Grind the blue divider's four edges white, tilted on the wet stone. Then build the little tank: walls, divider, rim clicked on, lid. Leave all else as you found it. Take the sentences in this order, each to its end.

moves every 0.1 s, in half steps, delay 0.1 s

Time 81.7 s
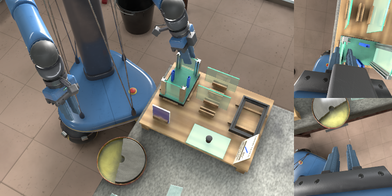C558 R437734377518593467445482419022e390682467 L535743437529594484453500412020e483682518

hold
L499494502
L493480505
L491464500
L504454475
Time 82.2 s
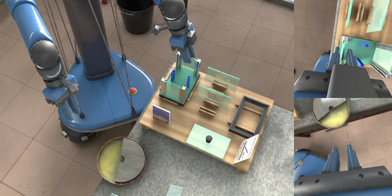C558 R437734377518593467445482419022e390682467 L534740438529594484453500412020e483681520

L523456447
R501500498 L538474425
L550492411500498500500
L554506408
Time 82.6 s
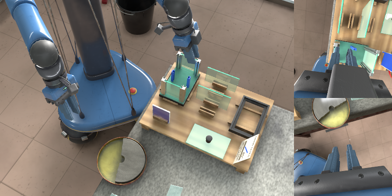C558 R437734377518593467445482419022e390682467 L540733425529594484453500412020e490682504

L550514411499500497500
L544526424
L536536440
L526540462
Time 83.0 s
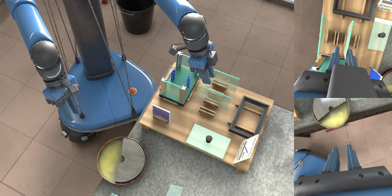C558 R437734377518593467445482419022e390682467 L551737407531594485454500411020e499679486

L518542482
L513538493
L509528496
L505516498
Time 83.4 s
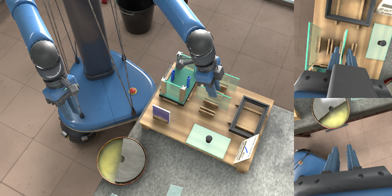C558 R437734377518593467445482419022e390682467 L555746402531594484454500411020e501677482

hold
hold
hold
L499500502500500500480
hold
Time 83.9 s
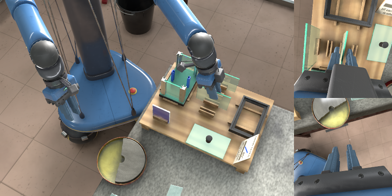C558 R437734377518593467445482419022e390682467 L555747402531594484454500411020e501677482

L500498500
hold
hold
hold
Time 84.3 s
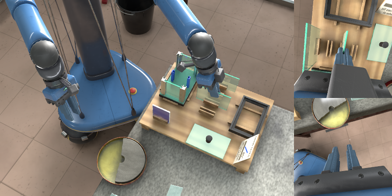C558 R437734377518593467445482419022e390682467 L555747402531594484454500411003e501677482

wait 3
L500496500
L500480500
L497462501500502500500
L495452502500512500500
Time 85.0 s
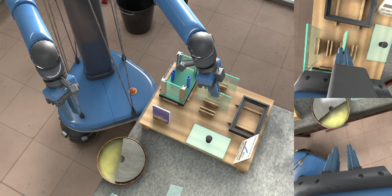C558 R437734377518593467445482419022e390682467 L555744402531594484453500411003e501677483

L494448504500524500500
L493446505502532501500
L491448504502536501500
L490450506502538501500
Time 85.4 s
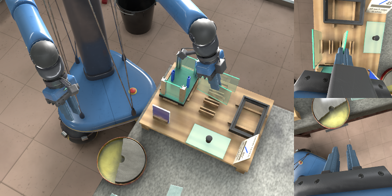C558 R437734377518593467445482419022e390682467 L553733403527594479437500422003e500679486

L490450506502536501500
L489452503503536499500
L488458505503536499500
L486464509502536501500
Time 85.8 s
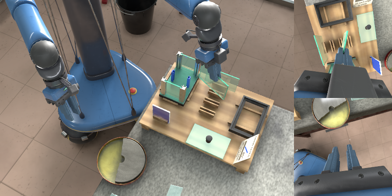C558 R437734377518593467445482419022e390682467 L551722404520594474418501443003e500679488

L484470510500536500500
L481476511500536500500
L479482514502536501500
L479488514502536501500
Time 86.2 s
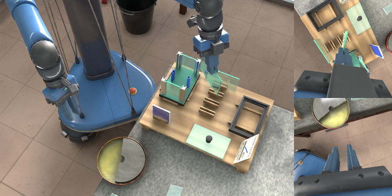C558 R437734377518593467445482419022e390682467 L547716406511595470405501468003e499680490

L478494516502538501500
L477496518502538501500
L477498518502536501500
L478496516502536501500
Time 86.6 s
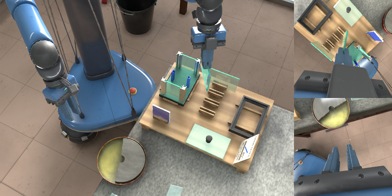C558 R437734377518593467445482419022e390682467 L542715410502595469400501497003e498680493

L476496517502536501500
L476498517502536501500
L477498518502536501500
L477496518502536501500
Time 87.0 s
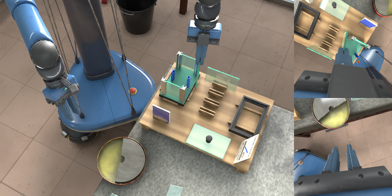C558 R437734377518593467445482419022e390682467 L537714414493595471403500524003e498680494

L478496516500532500500
L485498512500524500500
L492498507502514501500
L496498503503508499500
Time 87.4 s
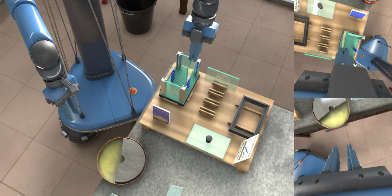C558 R437734377518593467445482419022e390682467 L533714417487595473410500545003e497681495

hold
L500498500500500500500
hold
L500502500
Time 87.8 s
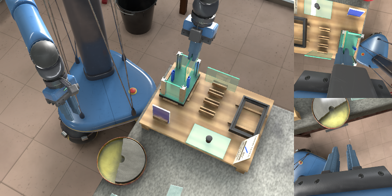C558 R437734377518593467445482419022e390682467 L533714417486596475411500546003e498681495

L502514501
L504526502
L502526501497502501500
L500520500
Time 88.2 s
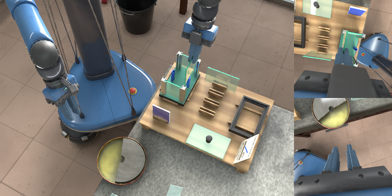C558 R437734377518593467445482419022e390682467 L533719417486595474412500547003e497681496

L502516501500500500500
L500512500
L498508499
L497506496
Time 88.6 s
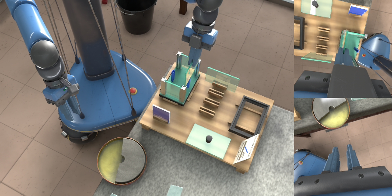C558 R437734377518593467445482419022e390682467 L534721417486595474412500547003e497681496

L497506496
L498508499497500501500
L501512503495500502500
L502516505494500504500
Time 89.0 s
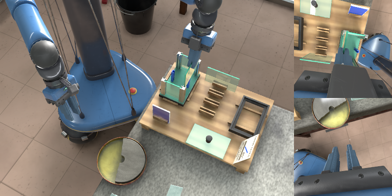C558 R437734377518593467445482419022e390682467 L533724417485595472412500547003e496681497

L502524505494500504500
L503530504495500502500
L501540503
L499548502
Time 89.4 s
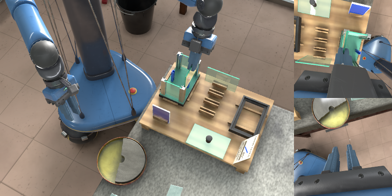C558 R437734377518593467445482419022e390682467 L534731417484594469412500547003e495681499

L500550500
L500544500
L500534500
L499524502
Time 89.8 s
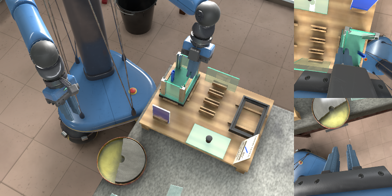C558 R437734377518593467445482419022e390682467 L534741417484594469412500547003e495681499

L499514502
L499510502
L500504500
hold
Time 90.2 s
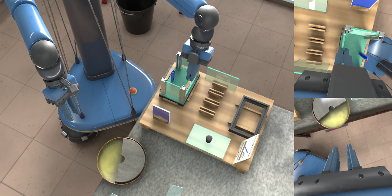C558 R437734377518593467445482419022e390682467 L534743417484594469412500547003e495681499

hold
L500502500499500502517
hold
hold
L500502500500500500500
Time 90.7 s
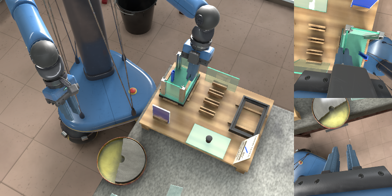C558 R437734377518593467445482419022e390682467 L534743417483594469412500547020e495681499

hold
hold
L501488503
L503468511
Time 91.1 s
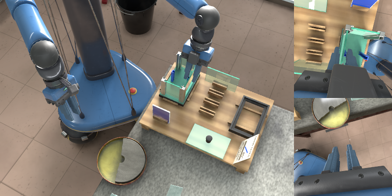C558 R437734377518593467445482419022e390682467 L534743417483594469412500547020e495681499

L511458514500494500500
L516460513500484500500
L519470507500476500500
L521482504500468500500
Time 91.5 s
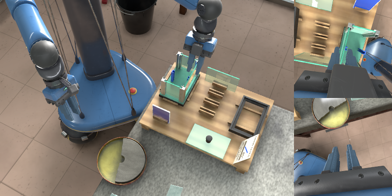C558 R437734377518593467445482419022e390682467 L537734420487594467407500537020e494682501

L521490502500464500500
L520494501502464501500
L521494499500464500500
L522494500500466500500
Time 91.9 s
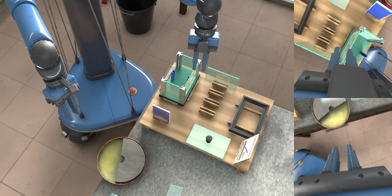C558 R437734377518593467445482419022e390682467 L542733420496594465401500510020e493682502

L521496504500466500500
L521496502500464500500
L520498501500464500500
L521500502500464500500
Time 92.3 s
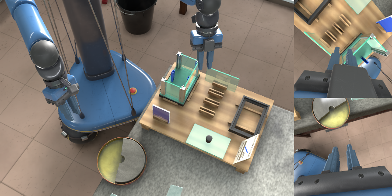C558 R437734377518593467445482419022e390682467 L546732421505594466401499483020e493682503

L521500504500464500500
L521500504500464500500
L521502502500466500500
L521504502500466500500
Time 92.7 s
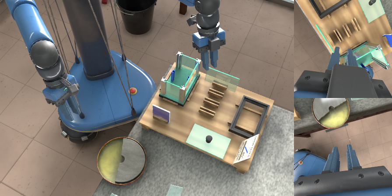C558 R437734377518593467445482419022e390682467 L551732421514594468410499457020e493682502

L521504504500464500500
L518504505500464500500
L519506503500464500500
L521506504500464500500
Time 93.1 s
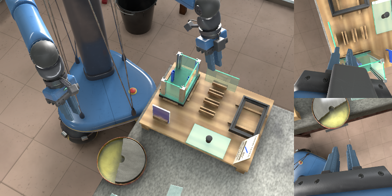C558 R437734377518593467445482419022e390682467 L556734422522594473425499434020e494682501

L520508506500464500500
L520510506500466500500
L521512504500468500500
L519518503502470501500
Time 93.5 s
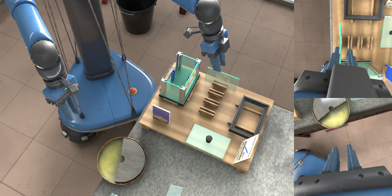C558 R437734377518593467445482419022e390682467 L560736423528594480445499416020e496681499

L518528500502478501500
L516536495500490500500
L514538494
L512534495
